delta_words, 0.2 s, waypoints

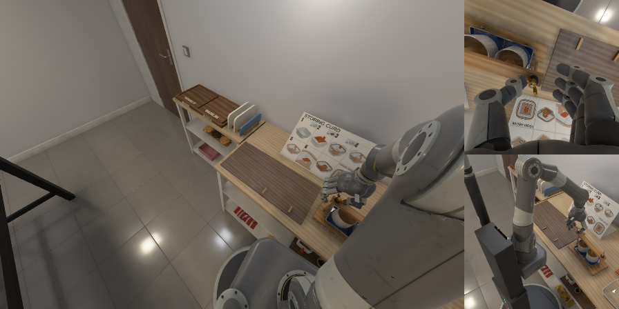R 451 641 263, 0 100 1, -88 0 48, 53, tips 0 -39 176, 30 36 178, 0 37 179, -30 36 178. Base. Camera 836, 0 79 61, 100 0 0

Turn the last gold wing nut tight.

R left 22 near 3 tipnear 1 ccw 4 open 1t500499500i500500500r500500500 B500500500
